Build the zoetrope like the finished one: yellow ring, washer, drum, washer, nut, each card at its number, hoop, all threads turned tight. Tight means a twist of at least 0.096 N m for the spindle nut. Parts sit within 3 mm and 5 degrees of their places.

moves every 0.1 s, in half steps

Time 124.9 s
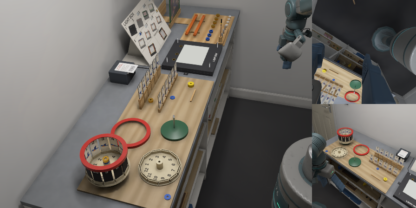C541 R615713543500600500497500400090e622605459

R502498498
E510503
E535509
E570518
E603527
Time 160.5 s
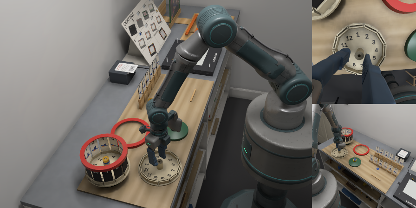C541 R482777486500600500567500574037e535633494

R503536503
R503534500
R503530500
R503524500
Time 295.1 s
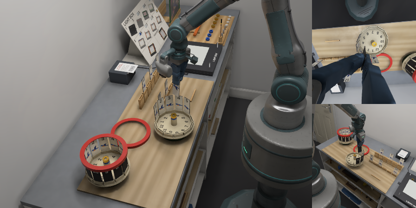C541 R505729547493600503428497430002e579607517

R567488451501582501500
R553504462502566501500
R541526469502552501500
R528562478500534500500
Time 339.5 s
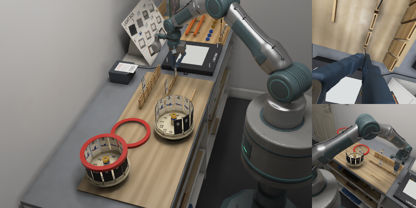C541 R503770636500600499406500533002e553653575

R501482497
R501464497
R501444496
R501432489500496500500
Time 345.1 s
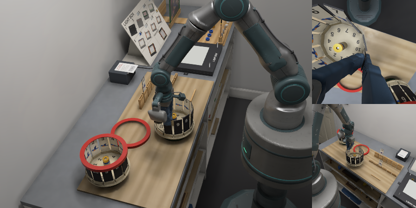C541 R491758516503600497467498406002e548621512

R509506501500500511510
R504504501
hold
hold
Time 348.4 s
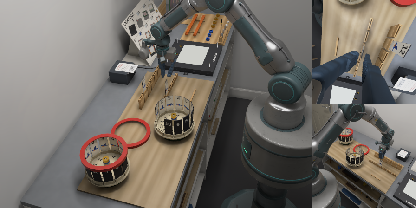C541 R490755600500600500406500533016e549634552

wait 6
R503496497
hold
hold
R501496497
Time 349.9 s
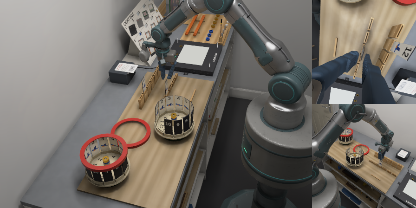C541 R489760599500600500406500533016e548636553

R504564499498500501500
R506554498
R507534495
R505512496
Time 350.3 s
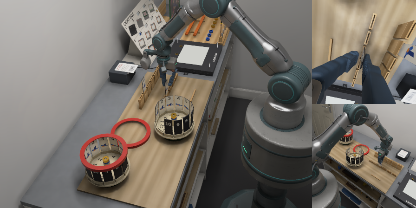C541 R490770599500600499406500533016e545641556

hold
hold
R501496497501500502484
hold
hold
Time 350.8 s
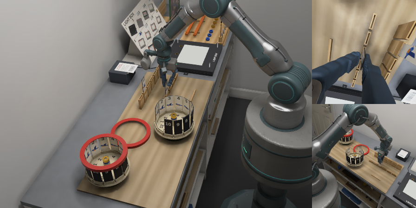C541 R490770599499600499406500533002e545641556

hold
R502498499
hold
hold
hold
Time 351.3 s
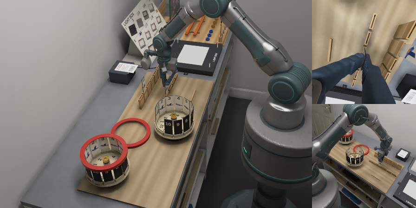C541 R490770599499600499406500533002e545641556

R501482497
R501466497
R501444497
R502430493500498500500
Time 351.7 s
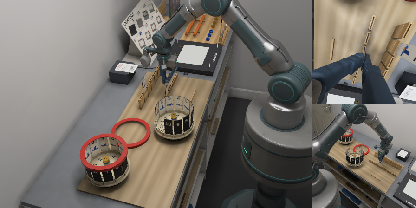C541 R490765599499600499406499533002e547638555

R499404479500492500500
R495388460497484499500
R492386429497474499500
R488400401496464499500
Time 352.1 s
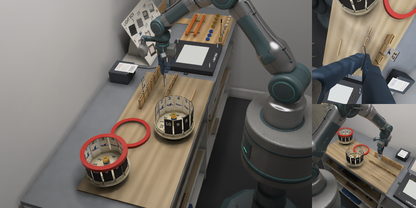C541 R489744592499600499403500523002e553627546

R483422379493454497500
R482440367493448497500
R481462361492444497500
R480472356492444498500
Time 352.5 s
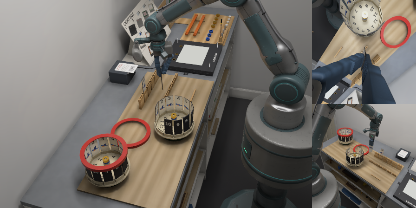C541 R485732567502600496401501489002e557619532

R480480353492444495500
R482486355493444494500
R483502361493446496500
R484524374493452497500
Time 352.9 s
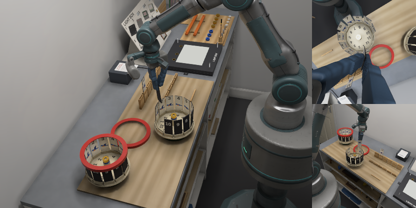C541 R481729539507600494412504452002e555617521

R488556400495462497500
R492580431497472498500
R499586462498484499500
R499574482
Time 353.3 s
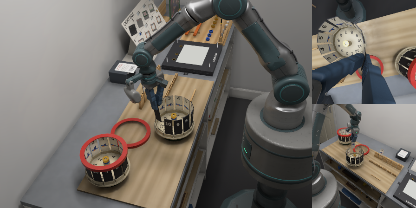C541 R479743523511599494424504435002e547622516

R502552494499498502500
R503532497
R503514500
hold
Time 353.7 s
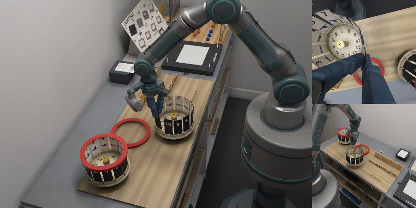C541 R479751523511599493425504434002e543625516

hold
R501498498
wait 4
R502498501
hold
hold
hold
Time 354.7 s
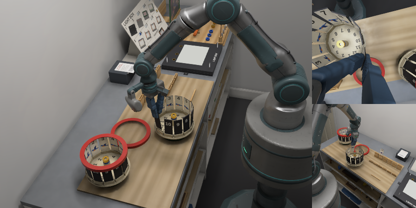C541 R479752523511599493425504434002e543625516

R511506499
R520512499499498502500
R517514499
R508510499
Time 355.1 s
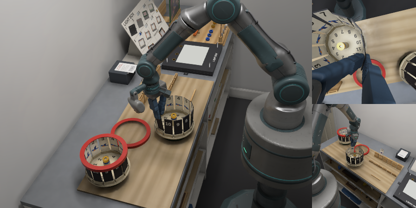C541 R482754523510599493425503434002e544625516

R500508497
R497504497
R497500500501502501500
R500498503
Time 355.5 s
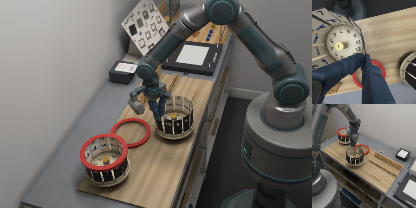C541 R481755523510599493425503434002e542626516

R503502503500502503500
R504506501499502504500
R504506501
hold
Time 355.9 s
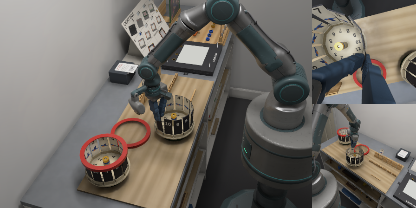C541 R481756523508599493424501435002e543626517

R503498500
hold
hold
R508504497505498507500
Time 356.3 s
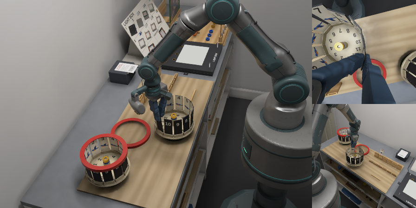C541 R481757523508599493424501435002e543626517

R511508493508498515500
R512510492508498515500
R510508495506500508510
R504504498503500503500
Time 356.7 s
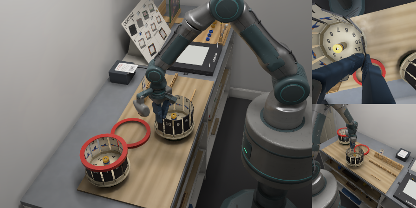C541 R483759522499600497425497434002e545623515

hold
hold
hold
R501498498
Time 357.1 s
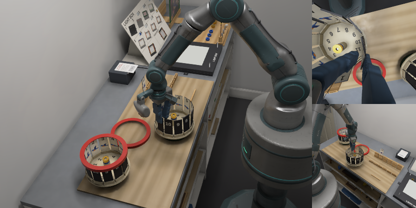C541 R483759522499600498425498434016e546623515

hold
hold
hold
R501484498
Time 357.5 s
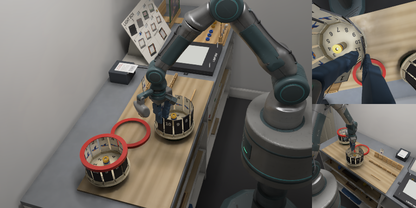C541 R483759522499600498425498434016e545623515

R500470497
R500454497
R502450501
R498454511500504500500
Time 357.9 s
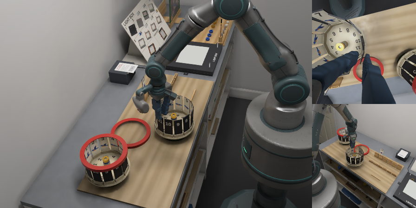C541 R482752522499600498425498434016e550620514

R495464524500512500500
R486476556500524500500
R476484586500536500500
R471490616501546498500
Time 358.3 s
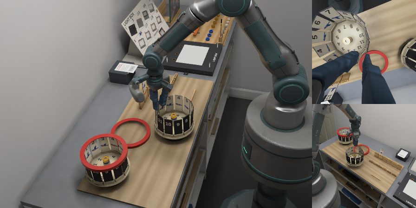C541 R479746532499600498416498446016e550620519

R466488628501552498500
R465486635503556499500
R464484634503556499500
R464484633502556499500
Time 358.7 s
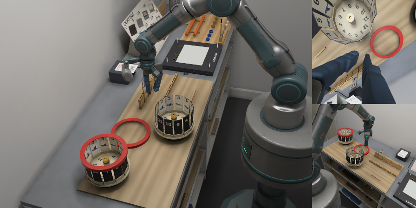C541 R472744558499600498402499481016e546627531

R464486632502554500500
R468488624504552500500
R472488610504546500500
R476490589504538500500
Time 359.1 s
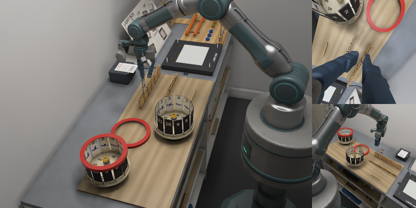C541 R465742584500600499401500517016e540637543

R482492570502530500500
R488502546502520501500
R494512529502512501500
R497518511
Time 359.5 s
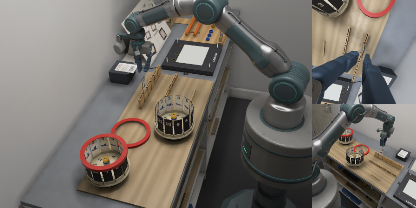C541 R462742595500600500405500532016e537643549

R501518502500502500500
R501510497
hold
R501498497
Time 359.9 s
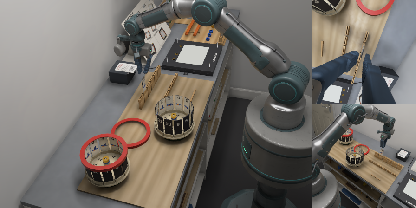C541 R461745596500600500406500533016e537645550

R503498497
hold
hold
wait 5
R503514497
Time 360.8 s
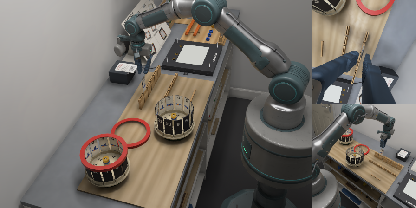C541 R461745595500600500406500533016e537645550

R503532497
R503556497
R503562497501500502500
R505552496
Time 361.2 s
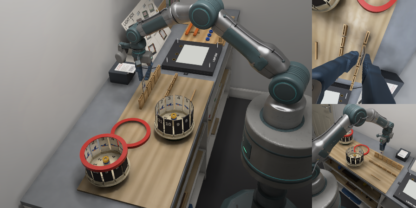C541 R462757595500600500406500533016e534649551

R507532495
R505512496
hold
hold
R501498497500500500484
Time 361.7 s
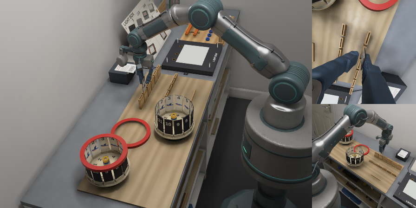C541 R462760595500600500406500533016e534650551

hold
hold
R504496499
hold
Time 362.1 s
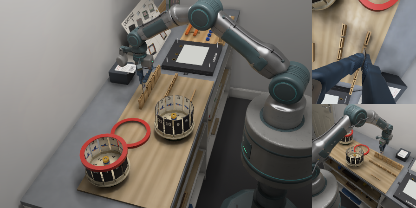C541 R462760595500600500406500533002e534650552

hold
hold
hold
R501482497
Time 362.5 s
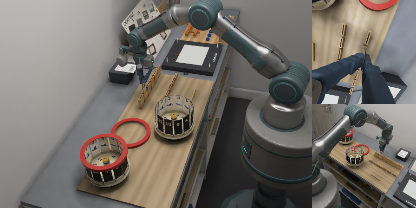C541 R462760595500600500406500533002e534650552

R501466497
R501448497
R502440495
R506440481498496501500
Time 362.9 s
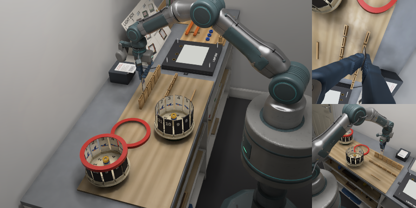C541 R462752595499600500406500533002e536646550

R509444461498490501500
R516452425496482499500
R523454394493474498500
R528456372493470498500
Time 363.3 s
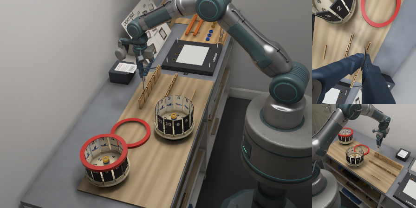C541 R465742582500600497403500522002e540636543

R529454366491468498500
R529454363491468497500
R529456368491468495500
R527460378492470496500
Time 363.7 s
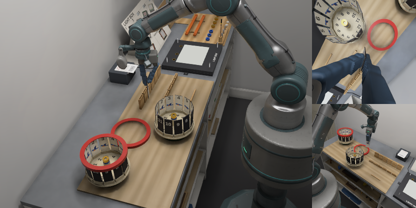C541 R471734555502600493400502500002e547625530

R524466392492474496500
R520486413494480498500
R516512431494484497500
R512552453496488498500
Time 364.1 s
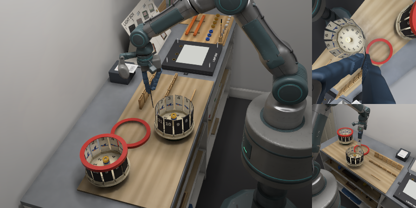C541 R474731537505599490401503485002e551621522

R509580469
R505586485498496500500
R505572495
R504548499
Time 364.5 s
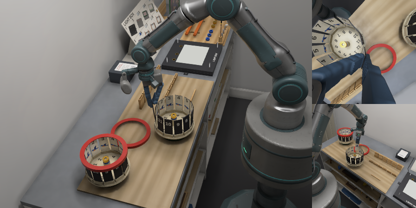C541 R475747533507599489402505481002e544626522

R504528499
R502510498
R502502498
R500500500
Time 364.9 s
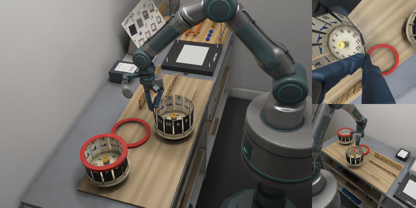C541 R475751533506599489402504481002e542627523

hold
hold
R502496498
hold
hold
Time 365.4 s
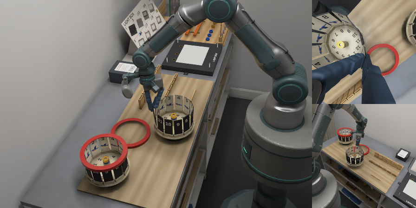C541 R475751533506599489402504481002e542627523

hold
R509502496500500502500
R513506494501500504500
R513510494
R507510495
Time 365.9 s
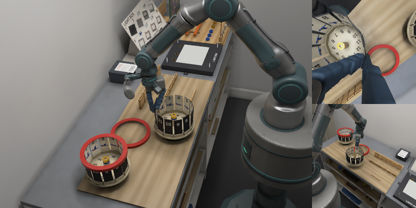C541 R477753533504599489402502481002e543626522

R498506498
R496502499
R498500502500502500500
R503500505500504500500
